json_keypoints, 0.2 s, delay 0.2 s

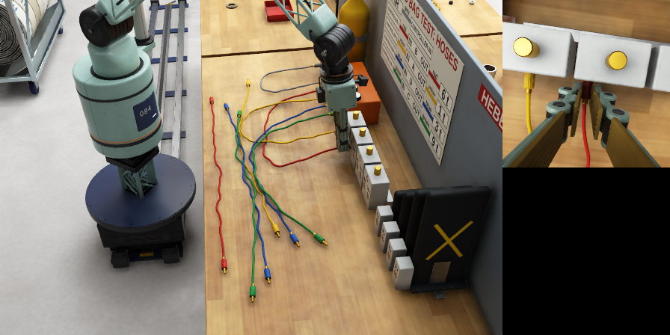R 943 -11 861, 10 8 -99, 58 -82 0, 13. Base. Camera 1420 -1260 1895, -42 64 -65, 86 51 -4
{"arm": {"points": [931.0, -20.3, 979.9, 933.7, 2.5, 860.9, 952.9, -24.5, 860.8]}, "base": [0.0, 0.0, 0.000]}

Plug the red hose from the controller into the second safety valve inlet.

{"arm": {"points": [937.9, -13.9, 978.3, 946.2, 4.0, 859.5, 957.8, -12.3, 859.6]}}
